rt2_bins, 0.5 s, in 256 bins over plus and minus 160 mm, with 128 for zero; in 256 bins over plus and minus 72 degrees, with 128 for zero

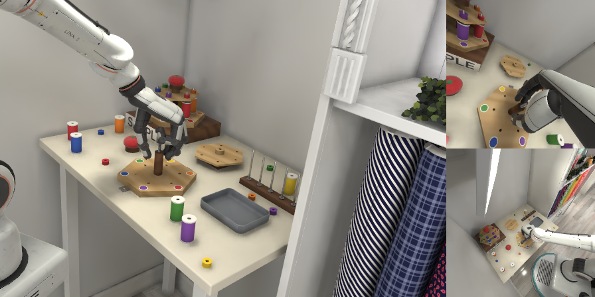R 531 -113 83, -1 0 -100, 70 -72 -1, 33, tips 21 39 176, 34 93 178, 9 94 178, -14 57 93, -30 55 84. Camera -412 -619 587, 86 30 -41, 37 -92 12

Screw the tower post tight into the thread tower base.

0 128 128 128 128 127 138 195 128 128 128 128 127 128 128 127 128 128 128 128 128 128 128
